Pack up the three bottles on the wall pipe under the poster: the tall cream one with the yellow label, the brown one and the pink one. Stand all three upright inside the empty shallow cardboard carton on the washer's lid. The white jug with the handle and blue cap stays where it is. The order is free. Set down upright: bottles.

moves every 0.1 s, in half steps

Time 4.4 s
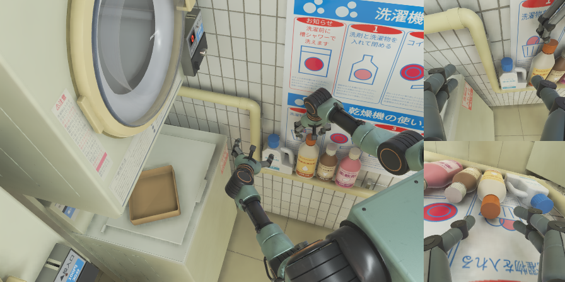C555 R557804458501598518400500508055t500463645i512535646m488535646e598727383 L502791434523550584590521462109t500563645i512438647m488438647e520745314

Re499546487 Le504540494
Re498544490 L502498499e504540494
Re497538493 Le503536497
R502500499e498532494 Le501530497
Re497524497 L502500499e501522497
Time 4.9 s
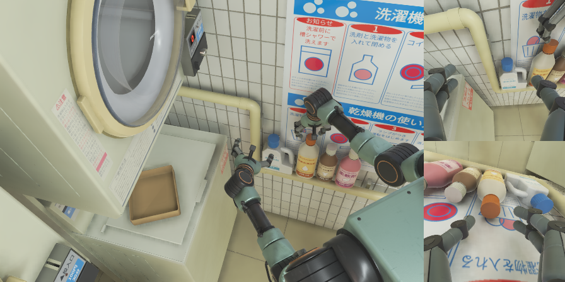C555 R557804458501598518400500508055t500463645i512535646m488535646e598738381 L502791434523550584590521462109t500563645i512438647m488438647e521754313

R504502499 Le499514498
R504500499
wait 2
R502500499
hold
R504504500503500501500
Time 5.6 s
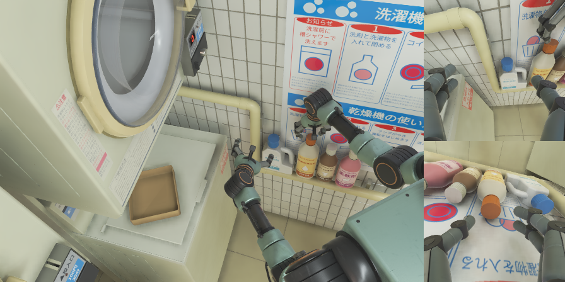C555 R557804458502598518400500508055t500463645i512535646m488535646e598740380 L502791434523550584590521462109t500563645i512438647m488438647e521756313

R509520505508498499500
R513536510512496497500
R512546508511498500500
R509550505507498502500
R507544502
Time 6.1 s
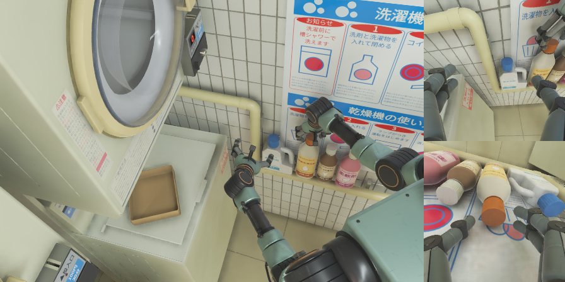C555 R558813460501597525400500506055t500463645i512535646m488535646e599741380 L502791434523550584590521462109t500563645i512438647m488438647e521756313

R504532500
R502514499
hold
hold
Rt500502500i500498500m500498500
R502500499t500511500i500489500m500489500
